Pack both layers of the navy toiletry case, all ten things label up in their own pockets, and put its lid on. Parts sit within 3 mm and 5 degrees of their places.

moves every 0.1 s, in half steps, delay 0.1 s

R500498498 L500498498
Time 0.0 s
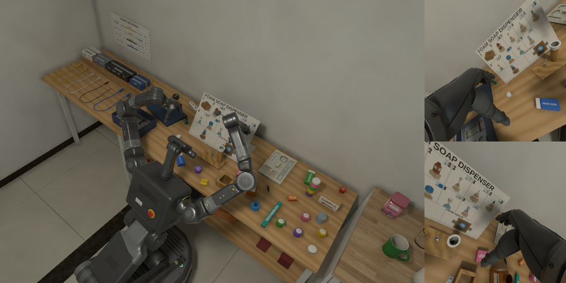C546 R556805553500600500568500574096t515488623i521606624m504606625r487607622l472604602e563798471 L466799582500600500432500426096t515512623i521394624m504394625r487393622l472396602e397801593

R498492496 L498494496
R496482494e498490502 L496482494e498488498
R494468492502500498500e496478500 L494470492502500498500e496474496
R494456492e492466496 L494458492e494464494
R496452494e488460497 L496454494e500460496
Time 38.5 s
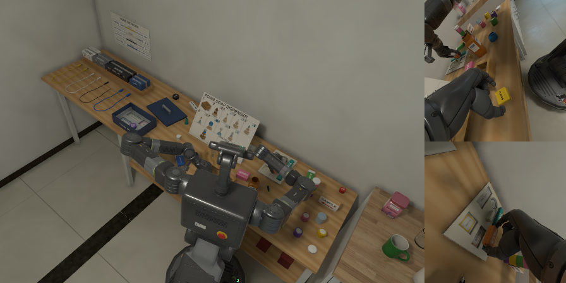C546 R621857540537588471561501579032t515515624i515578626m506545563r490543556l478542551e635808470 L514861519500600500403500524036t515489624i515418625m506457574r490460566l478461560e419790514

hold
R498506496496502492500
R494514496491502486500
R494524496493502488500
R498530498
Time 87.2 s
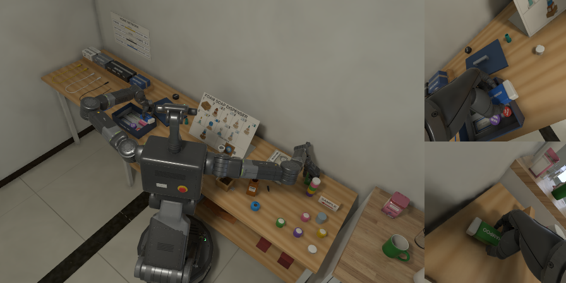C546 R675865532500600500588500452028t515517624i515576626m506543574r490541566l479539559e613790480 L422838620485597480441475424028t515483624i515426625m506455563r490458556l478459551e362770555

Rt500504500i500495500
Rt500501500i500498500
Rt500508498i501492498m500500499r500500499l500500499
Rt501514497i502485497m500500497r500500497l501500497
R498494500t501517496i502483496m500500497
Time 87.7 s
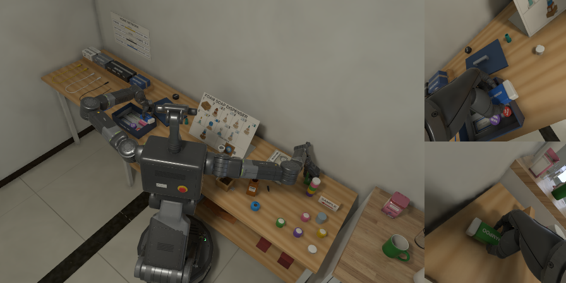C546 R675865532500600500588500452023t515520624i515572625m506543572r490541564l479539558e613790480 L422838620485597480441475424028t515483624i515426625m506455563r490458556l478459551e362770555

R498478500m500500497r500500497l501501497
R496456500t501518497i501483496m500500497r500500497
R484426503500490500500i502482496m500500497l500500498
R470406508500478500500m500500497r499500497l500500498 Lt502482497r500499500l500499500
R447402513500462500500
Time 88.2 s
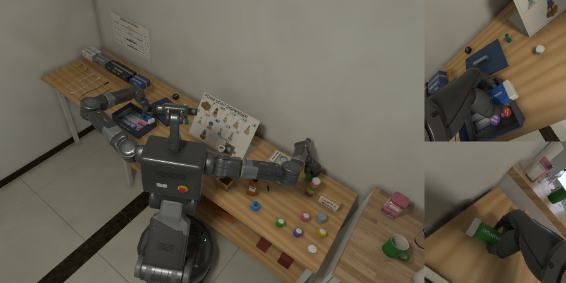C546 R673855533500600501590500457022t515520624i515572625m506543568r491541560l479540555e613787477 L422838620485597480441475424028t515483624i515426625m506455563r490458556l478459551e362770555

R427408520500448502500m500500497r500501497l500501498
R411422525500436504500e485464433
R402432529502428504500e483472437
R396444531502424504500m500501498r499501499l500501498
R396454531500424504500
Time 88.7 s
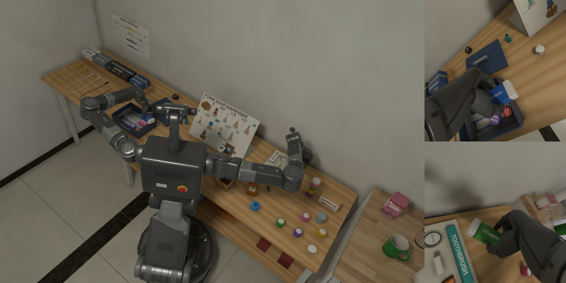C546 R650833540498600500599502514022t515520625i515572626m506544564r490542557l478541552e609776459 L421838620485597480441475424027t515483624i515426625m506455563r490457556l478458551e362770555

R396460533500424504500
R398464533498424504500m500501499r500501499
R398466533498426504500
R396470535500424504500
R398472535500424504500
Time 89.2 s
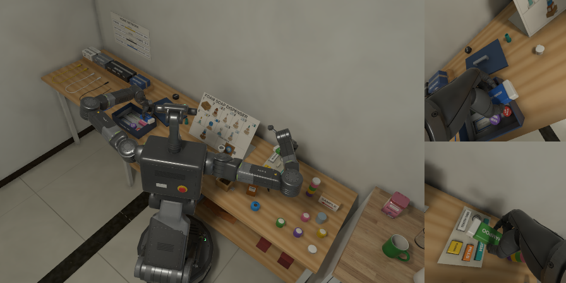C546 R626825547498600497573504569023t515520625i515572626m506545562r490543556l478542551e606773453 L421838620485597480441475424027t515483624i515426625m506455563r490457556l478458551e362770555

R398474533498424504500
R398476533498424504500e511520525
R396478535498424502500
R396478535498424502500
R396478533498426502500
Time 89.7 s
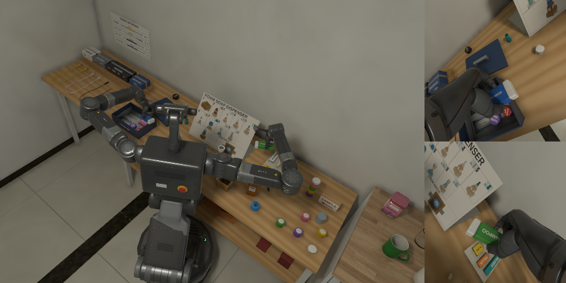C546 R596818556500600493506507600023t515520625i515572626m506545562r490543556l478542551e609777459 L421837620485597480441475424027t515483624i515426625m506455563r490457556l478458551e362770555

R398480533498426502500
R398482533498426500500
R396484533498424500500t503518496i502483496
R398488531498426500500
R408496527498432500500
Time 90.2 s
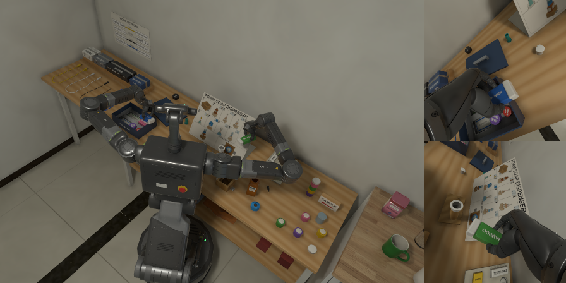C546 R570814564505600493443509582023t516520625i515572626m506545562r490543556l478542551e613785481 L421838620485597480441475424027t515483624i515426625m506455563r490457556l478458551e362770555

R423506522498444500500
R449516513498464500500
R474520505500482500500
R494514498
R500504496t500517496
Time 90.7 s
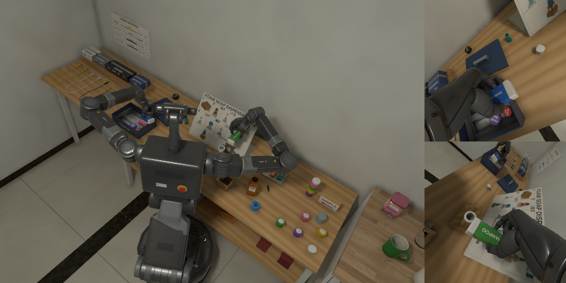C546 R559818568508599494422510561023t516520625i515572626m506545562r490543556l478542551e612789494 L421838620485597480441475424027t515483624i515426625m506455563r490457556l478458551e362770555

hold
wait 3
R500498498
hold
hold
R500498498 B501501503
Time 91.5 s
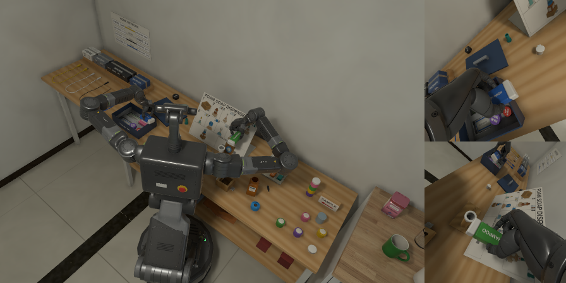C546 R559818568508600494422510562023t515520624i515572626m506545562r490543556l478542551e612789494 L421838620485597480441475424027t515483624i515426625m506455563r490457556l478458551e362770555

B503505510
B506512522
L496500500500500500500 B510519534
B513525545
B516529555
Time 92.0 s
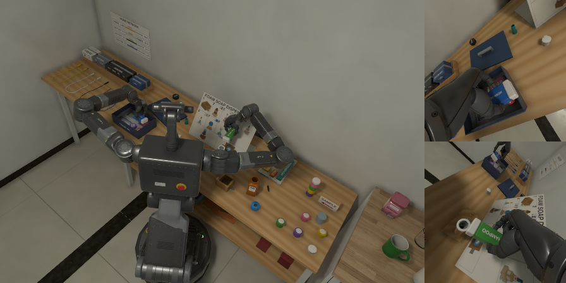C546 R545818580508600495417510554023t515520624i515572626m506545562r490543556l478542551e604789511 L403837619487597479448475418027t516483624i515426625m506455563r490457556l478458551e349770549

B518534563
B519538570
B520541575
B521543579
B521544581
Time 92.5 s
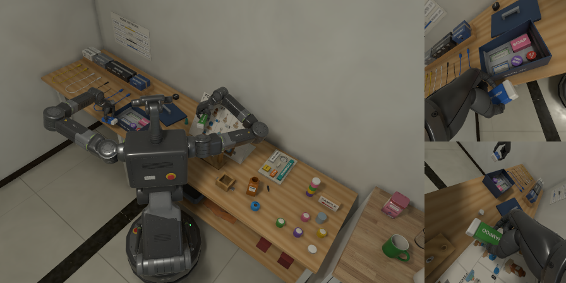C546 R505818604509600497406510534023t515520624i515572626m506545562r490543556l478542551e582789546 L358838610492597476468475409027t516483624i515426625m506455563r490457556l478458551e324770533

B522544582
B521542578
B520540574
R504498498500500500500 B518538569
B517534563
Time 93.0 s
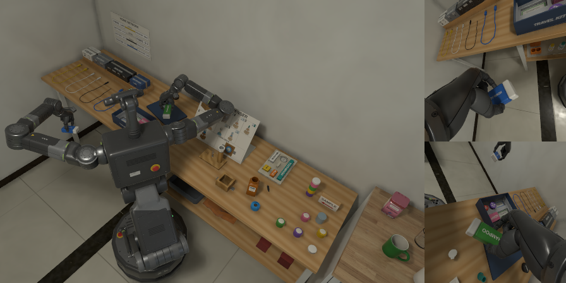C546 R443818621510599500401510504023t515520624i515572626m506545562r490543556l478542551e530789592 L301838581500597475497475403027t516483624i515426625m506455563r490457556l478458551e292770494

B515528553
R502498498 B512523543
B510518533
B506511521
B503504510
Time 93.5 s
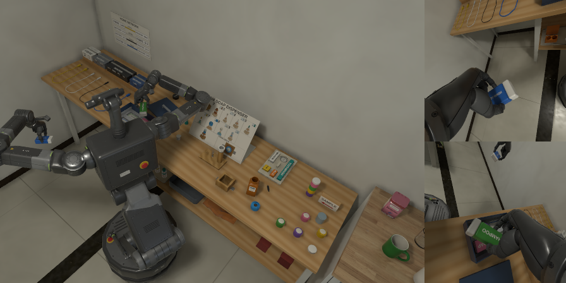C546 R413818622510599501401511489023t515520624i515572626m506545562r490543556l478542551e503789606 L278838562504597475511475404027t516483624i515426625m506455563r490457556l478458551e282770474

hold
hold
hold
hold
hold
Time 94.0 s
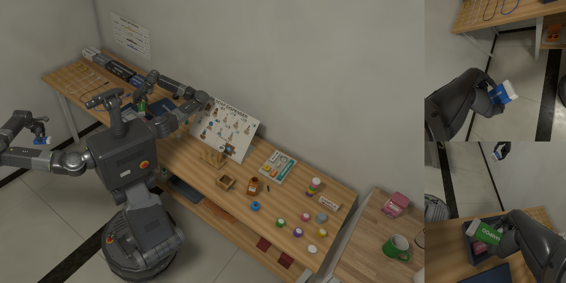C546 R413818622510599501401510489023t515520624i515572626m506545562r490543556l478542551e502789607 L279838562503597475512475404027t516483624i515426625m506455563r490457556l478458551e282770474

hold
hold
hold
R489506511500490498500
R474516529500476496500
R455532554500458494500
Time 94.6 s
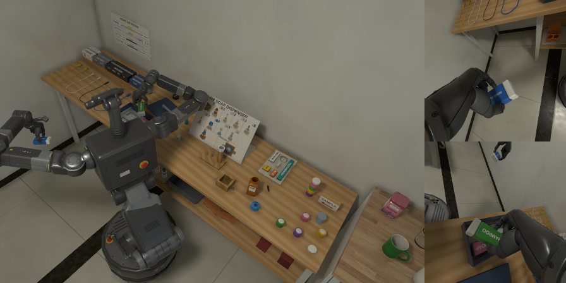C546 R412819623510599501401511486023t515520624i515572626m506545562r490543556l478542551e501790608 L278838562504597475512475404027t516483624i515426625m506455563r490457556l478458551e282770474

R440544573502444494500
R428556584504434492500
R427558586506430492500
R436558577506436492500
R449552559506450494500
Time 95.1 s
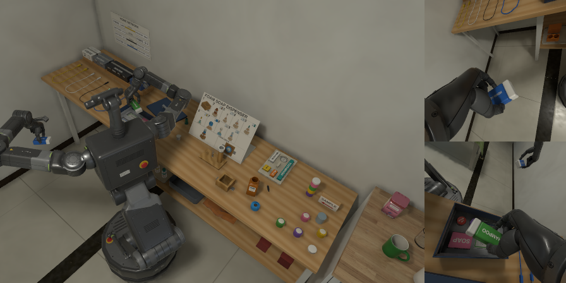C546 R395833644514598510424517437023t515520624i515572626m506545562r490543556l478542551e466799622 L278838562504597475512475404027t516483624i515426625m506455563r490457556l478458551e282770474

R468542538506468498500e431500508
R487530519506482500500
R498516508
hold
hold
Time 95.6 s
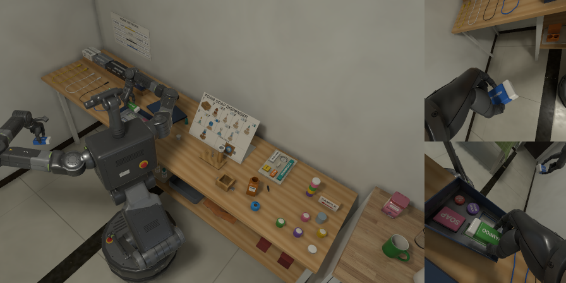C546 R389842652513598516440521423023t515520624i515572626m506545562r490543556l478542551e457800623 L278838562504597475512475404027t516483624i515426625m506455563r490457556l478458551e282770474

hold
hold
R502514498498502496500
R502532498494504494500
R502548498
R500552500498500498500 Lt500482497
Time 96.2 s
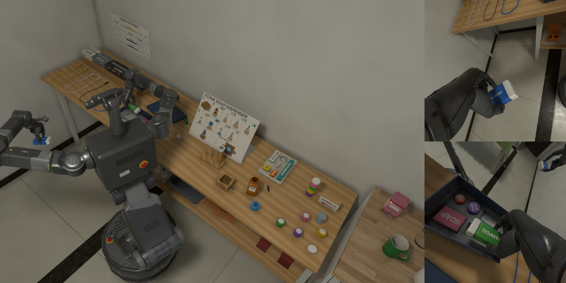C546 R389847652516598514439521424023t515520624i515572626m506545562r490543556l478542551e455802622 L278838562504597475512475404027t516483624i515426625m506455563r490457556l478458551e282770474

R502552498t502517496
R502546498
R502536498
R502526498
R500520498
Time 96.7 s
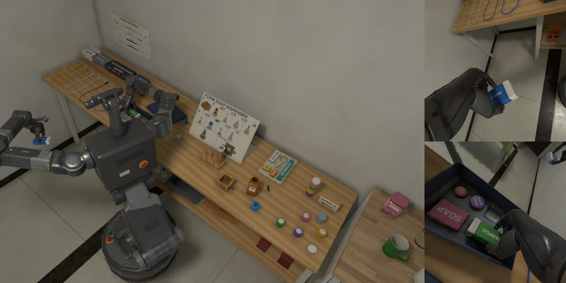C546 R389859652517598514439521423023t516520624i515572626m506545562r490543556l478542551e454807621 L278838562504597475512475404027t514483624i515426625m506455563r490457556l478458551e282770474

R500518498t501513497i501487497
R502512498t500504499i500495499
Rt500499500i500501500
R502498500t500499500
R502496500t500499500i500502500
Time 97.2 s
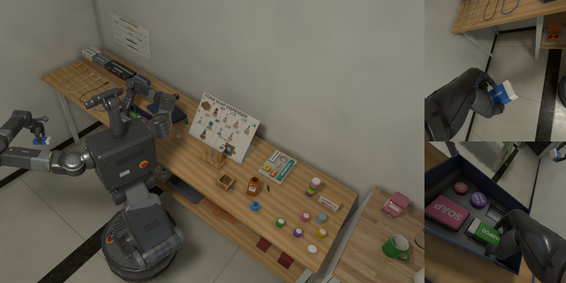C546 R389862652516598514439521423025t516519624i515572625m506545562r490543556l478542551e454808621 L278838562504597475512475404027t514483624i515426625m506455563r490457556l478458551e282770474

R502494500t500498500i500503500
R502492498t500496500i500505500
R502492498t500498500m500499504r500499504l500499503
Ri500502500m500498507 Lt502482497
Rm500498507r500497504l501498506
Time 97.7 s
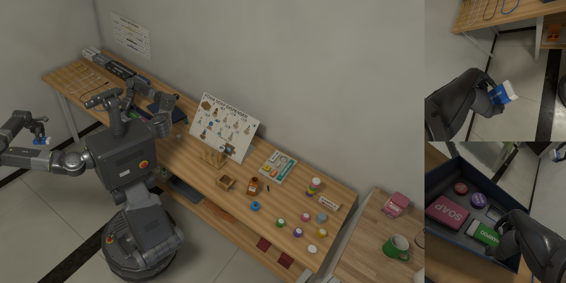C546 R389861652517598514439521423031t515515624i515578625m506544565r490542558l478541552e454808621 L278838562504597475512475404027t515483624i515426625m506455563r490457556l478458551e282770474

Rm500500506r500499505l500499503
R500494498m500500505r500499505
R500478498r500501503l500500502
R500456498m500500502r500500502
R502428500e504466508
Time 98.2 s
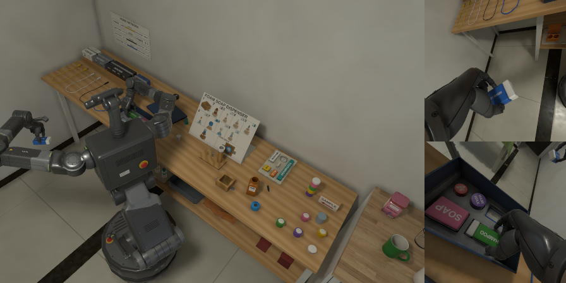C546 R389859652517598514439521423030t515516624i515578625m506543574r490541565l478540557e454806621 L278838562504597475512475404027t515483624i515426625m506455563r490457556l478458551e282770474

R504412500500502500500r500500501l501500501
R512412509502506502500r500500501l501500501
R525430519502514504500
R552452543503532510500l500499501
R577474562507548516500t500497500i500503500
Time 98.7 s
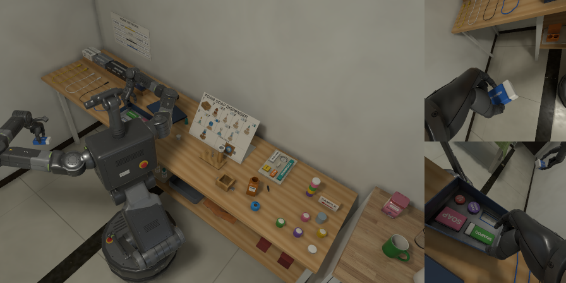C546 R391841654516598514435521427030t515516624i515578625m506543574r490540566l479540559e457799623 L278838562504597475512475404027t515483624i515426625m506455563r490457556l478458551e282770474

R594494577511558519500t500492500i500508500
R598504583513562519500t500491500i500508500e595498477
R602514587517564517500e592496473
R602520585519564513500i500502500
R602524585521566511500i500501500
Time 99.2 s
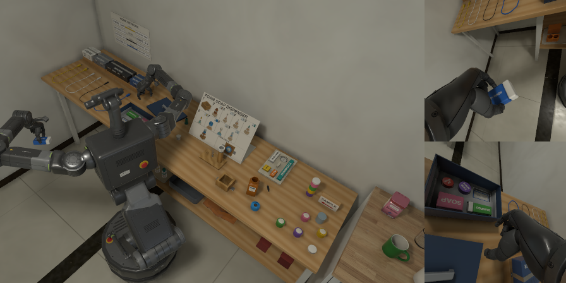C546 R413839674508598518406514469043t515507624i515586625m506543574r490540566l478539559e480798618 L278838562504597475512475404027t515483624i515426625m506455563r490457556l478458551e282770474

R600528585524566509500
R600530585524564507500
R598532585524564505500
R596536585526564501500
R590542581524562497500
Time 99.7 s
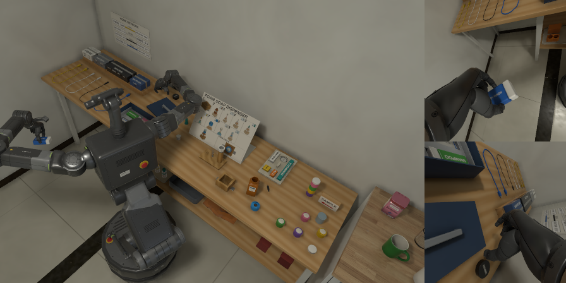C546 R442848699516594531406505535044t515506624i515587625m506543574r490540566l478539559e495800611 L278838562504597475512475404027t515483624i515426625m506455563r490457556l478458551e282770474

R576544570520552495500e490510503
R559546555516542495500
R534540534512526497500
R515536513506512498500
R502520502
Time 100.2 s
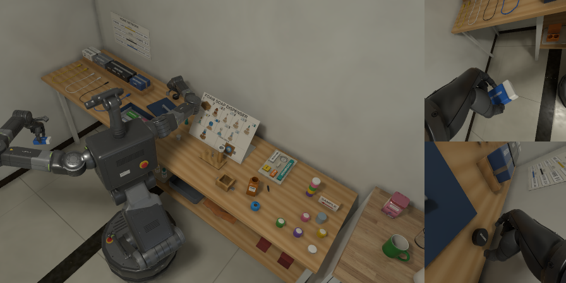C546 R459859714531589535425500567044t515506624i515587625m506543574r490540566l478539559e492803612 L278838562504597475512475404027t515483624i515426625m506455563r490457556l478458551e282770474

hold
hold
hold
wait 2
Lt503482497i501517497
R498496496
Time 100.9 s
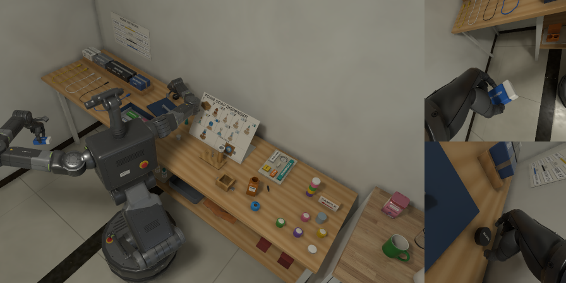C546 R459861714531588535426500567044t515506624i515587626m506543574r490540566l478539559e491804612 L278838562504597475512475404027t515483624i515426625m506455563r490457556l478458551e282770474

hold
hold
R500496498
Lt500482496i503518496
R500498498t499503500i500498500
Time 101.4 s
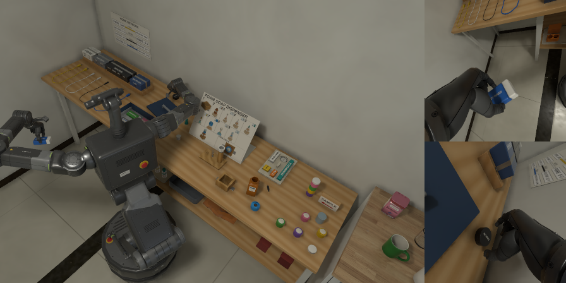C546 R459861714531588535426500567044t515506624i515587625m506543574r490540566l478539559e491804612 L278838562504597475512475404027t517483624i514425625m506455563r490457556l478458551e282770474

R500508494500502500500t499504500i500497500
R503520490t500509500i500492500m500500498r500500498l501501498
R502524492t500504500i500497500m500500501r500500499l501500500
R502520496502500500500t500504500i500495500m500500501r500500501l500500501
R500512498t500503500i500495500r500500501
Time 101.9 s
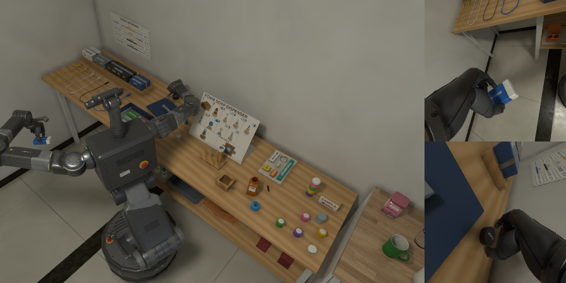C546 R459865713532588534426500568034t515513624i515581626m506543574r490540565l479539559e491805611 L278838562504597475512475404027t516483624i515425625m506455563r490457556l478458551e282770474

Rt500503500
R498496498t500504500i500495500
Rt500504500i500495500
Rt501505499i501494499m500500499r500500499l501500499
Rt501511499i501488498m500500497r500500497l501500497 Lt500482497
Rt501517497i502483496
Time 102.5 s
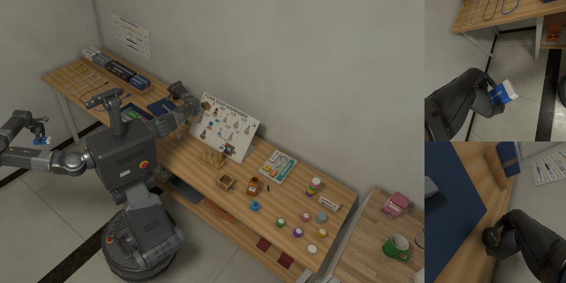C546 R459866713532588535426500567029t515516624i515576626m506543574r490540566l479539560e491805611 L278838562504597475512475404027t516483624i515425625m506455563r490457556l478458551e282770474

Rm500500497r500500497l501500497
R500494498t501519497i502482497m500500497r500500497l501500497
R500478496m500500497r500500497
R502456494m500500497r500500497l500500498
R513430481
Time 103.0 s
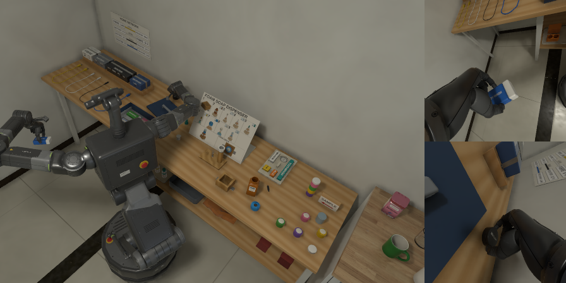C546 R459864713532588535426500567027t515517624i515575626m506543569r490540561l479539554e493804611 L278838562504597475512475404027t515483624i515425625m506455563r490457556l478458551e282770474

R526410463i502482496m500500497r500501497l500501498
R537394450
R541390444m500500497
R543386438r499501498l500501499
R545384434
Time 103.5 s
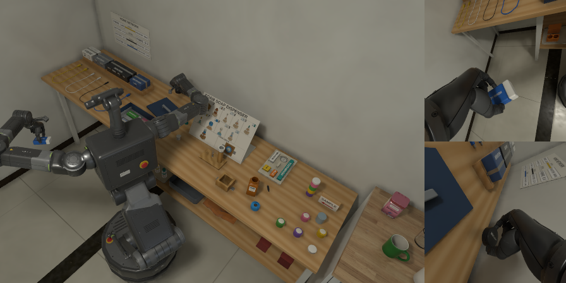C546 R467840703532588535426499567027t515517624i515575626m506544565r490541558l479540552e509791601 L278838562504597475512475404027t515483624i515425625m506455563r490457556l478458551e282770474

R548382432m500501499r500501499l500501499
R550380432
R550384430m500501499r500502499
R550384430e537468444
R543394436e529480451
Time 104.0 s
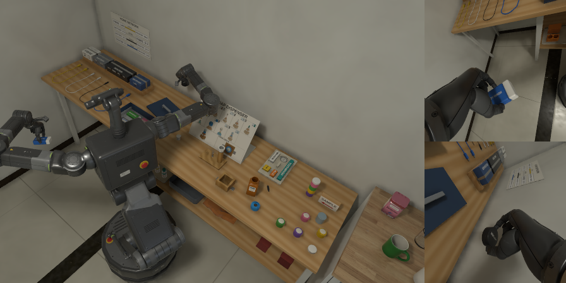C546 R479810686532588536426499568028t515517624i515575626m506545563r490543556l478541551e521778586 L278838562504597475512475404027t515483624i515425625m506455563r490457556l478458551e282770474

R537410446
R528434461
R517456475
R507478488
R502492496
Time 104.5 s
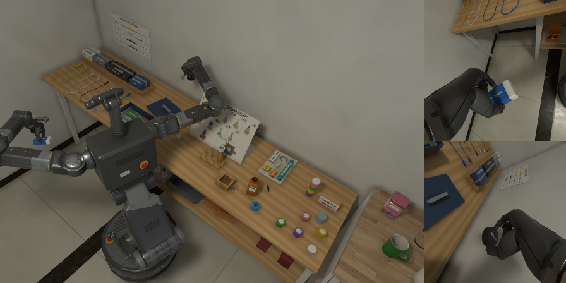C546 R487793675531588535426499567028t515517624i515575626m506545563r490543556l478541551e525776580 L279838562504597475512475404027t515483624i515425625m506455563r490457556l478458551e282770474

hold
hold
hold
hold
B500499497
B500498490
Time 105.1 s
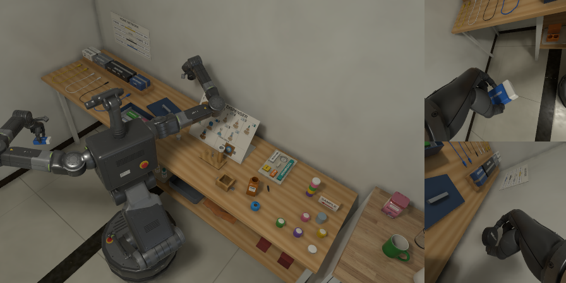C546 R487793675532588535426500568028t515517624i515575626m506545563r490543556l478541551e525776580 L279838562503597475512475404027t515483624i515425625m506455563r490457556l478458551e282770474

B499496478
R500498498 B498493465
B497491454
R504498498 B497489445
B497487436
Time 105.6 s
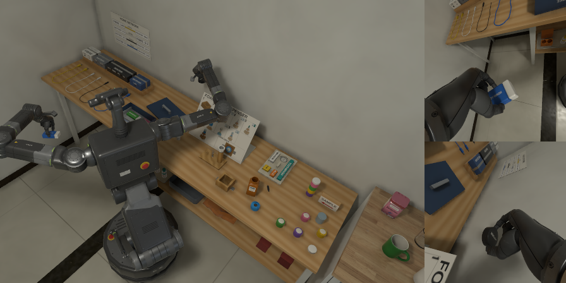C546 R509793666535588531434500575028t515517624i515575626m506545563r490543556l478541551e534775570 L289838578501597475501475403027t515483624i515425625m506455563r490457556l478458551e282770487

B497486429
B496485425
B495484421
B495484418
B496484419
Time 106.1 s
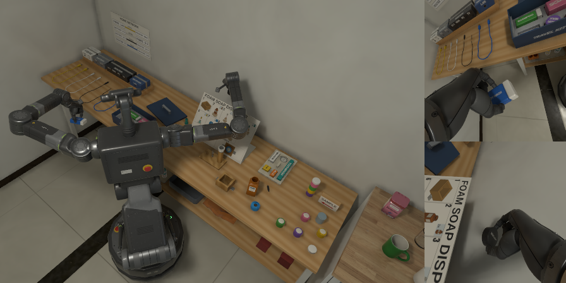C546 R561793633543588519460500591028t515517624i515575626m506545563r490543556l478541551e557775530 L325838613493597476472475407027t515483624i515425625m506455563r490457556l478458551e292770531

B496485421
B496486426
B496487431
B497488440
B497489449
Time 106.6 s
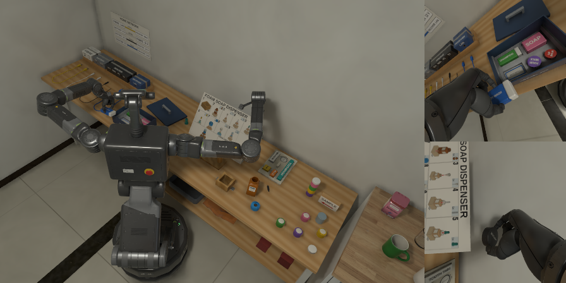C546 R595793595546588508483500599028t515517624i515575626m506545563r490543556l478541551e566775499 L361838633487597478451475417027t515483624i515425625m506455563r490457556l478458551e307770559

B498491458
B499494468
B499497480
hold
hold
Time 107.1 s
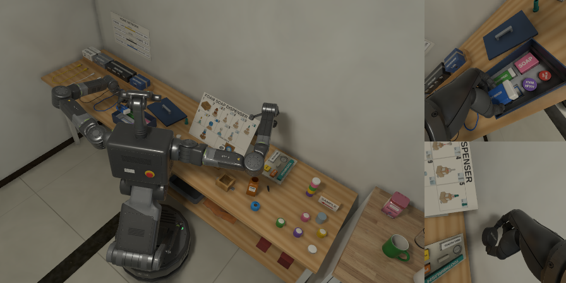C546 R608793573547588503495499600028t515517624i515575626m506545563r490543556l478541551e567775479 L380838639485597480441475423027t515483624i515425625m506455563r490457556l478458551e320770575

hold
hold
hold
hold
hold
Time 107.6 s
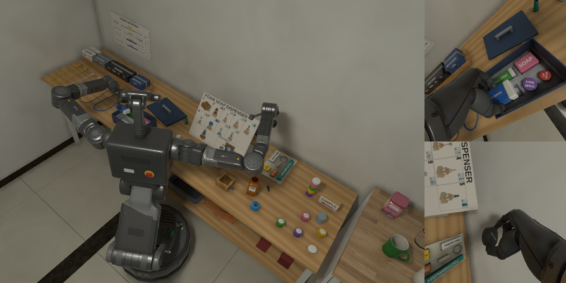C546 R608793573547588503495500600028t515517624i515575626m506545563r490543556l478541551e567775479 L379838639485597480441475423027t515483624i515425625m506455563r490457556l478458551e320770574

hold
R508512498500502500500 L494508498
R524532497500504500500 L490516497500502500500
R544560496500508500500 L490520497
R558582495500510500500 L494516500
R570600494500510500500 L496510500
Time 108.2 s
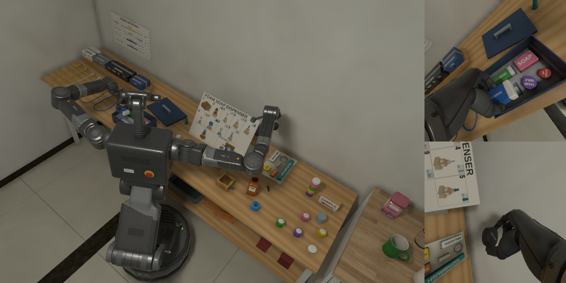C546 R614802573547588501499500600028t515517624i515575626m506545563r490543556l478541551e567775478 L378841639485597480440475424027t515483624i515425625m506455563r490457556l478458551e319771574

R575608492500510500500
R570612494500512500500
R568614494500512500500
R562614495500510500500
R554612495500508498500
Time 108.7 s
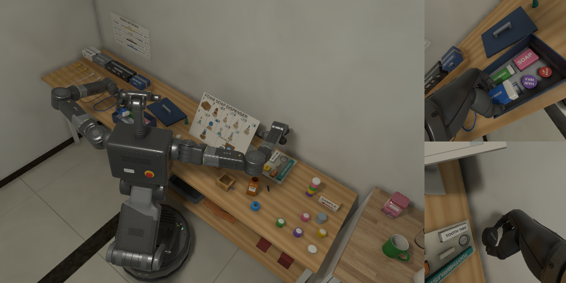C546 R633831571546589496509500600028t515517624i515575626m506545563r490543556l478541551e569779486 L378842639485597480440475424027t515483624i515425625m506455563r490457556l478458551e319772574

R540606496500506498500
R526590497500504498500
R512566499
R502542500
R498518500
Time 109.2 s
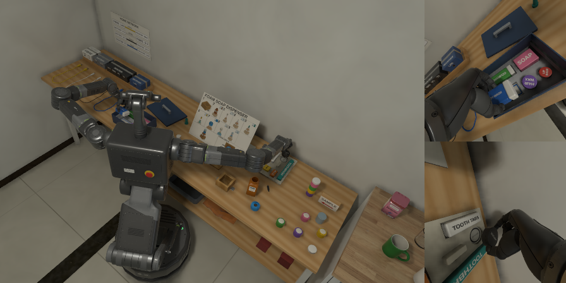C546 R642854570546589494513500599028t515517624i515575626m506545563r490543556l478541551e571784493 L378842639485597480440475424027t515483624i515425625m506455563r490457556l478458551e319772574

hold
hold
hold
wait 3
R496496502
hold
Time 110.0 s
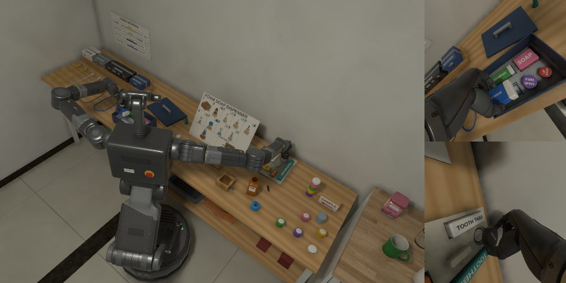C546 R642856570546588494513500599028t515517624i515575626m506545563r490543556l478541551e571785494 L378842639485597480440475424027t515483624i515425625m506455563r490457556l478458551e319772574

hold
hold
R500508502500502500500
R502520504
R502528502
R500528500
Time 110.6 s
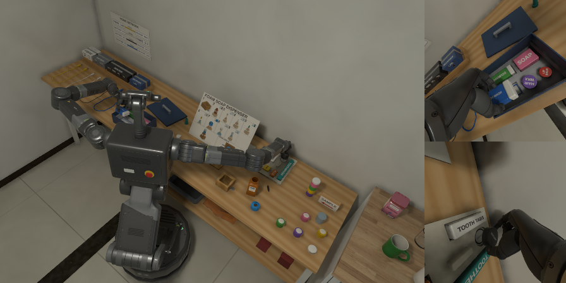C546 R642859571546589494513500599028t515517624i515575626m506545563r490543556l478541551e571787496 L378842639485597480440475424027t515483624i515425625m506455563r490457556l478458551e319772574

R498526500
R496522500t501514498i501487497
R498512498t500505499i500495499
Rt500499500i500501500
Rt500499500
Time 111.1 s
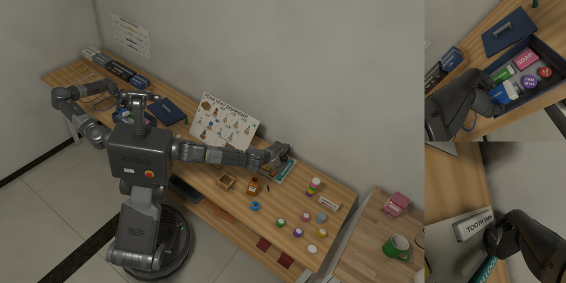C546 R642865571546588494513500599029t515516624i515575625m506545563r490543556l478541551e571788498 L378842639485597480440475424027t515483624i515425625m506455563r490457556l478458551e319772574

R498496500t500499500i500502500
R498494500t500498500i500503500
R498490500t500495500i500507500m500500502r500499501l500499501
Rm500499506r500499502l501498503
Rt500498500r500498506l500498505
